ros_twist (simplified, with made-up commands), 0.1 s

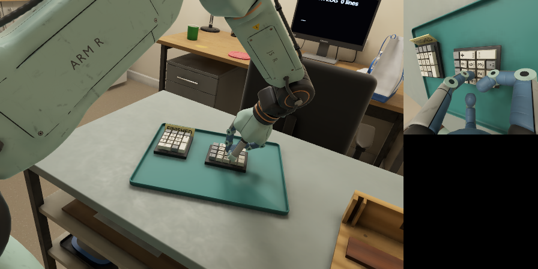R -123 -582 49, 44 -15 -88, -83 30 -47, 10, tips 0 0 146, 16 10 108, -17 9 109. Base. Camera -317 62 468, 35 -79 -50, -88 -46 12

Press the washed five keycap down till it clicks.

twist: {linear: {x: -0.002, y: -0.001, z: -0.069}, angular: {x: 0.00, y: 0.00, z: 0.00}}
gripper: {position: 0.010}
thumb: {thumb_x: 0.000, thumb_y: 0.000, thumb_z: 0.000}
index: {index_x: 0.000, index_y: 0.000, index_z: 0.000}
middle: {middle_x: 0.000, middle_y: 0.000, middle_z: 0.000}
cmd_vel: {linear: {x: 0.000, y: 0.000}, angular: {z: 0.00}}
